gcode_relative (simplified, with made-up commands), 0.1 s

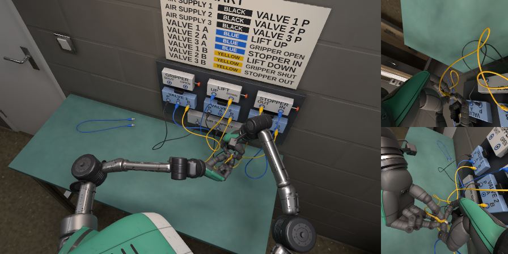R 574 -104 227, -25 -21 -94, 45 84 -31, 1, tips 18 35 106, 20 57 107, 7 45 63, -10 43 56, -22 41 51. L 555 -91 239, 88 -47 -2, 29 51 81, 4, tips 14 -40 124, 24 -59 126, 6 -59 126, -9 -40 59, -21 -40 53. Base. Camera 45 -133 1104, 56 21 -80, 34 -94 -1

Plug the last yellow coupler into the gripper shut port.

T1 G91 G1 X0.0 Y0.0 Z0.0 A0.0 B0.0 C0.0 S0.0
T1 M100 (thumb) 0.4 -1.6 0.5
T1 M100 (index) -0.3 1.2 0.1
T2 G91 G1 X0.0 Y0.0 Z0.0 A0.0 B0.0 C0.0 S0.0
T2 M100 (little) -0.2 -0.5 -0.9
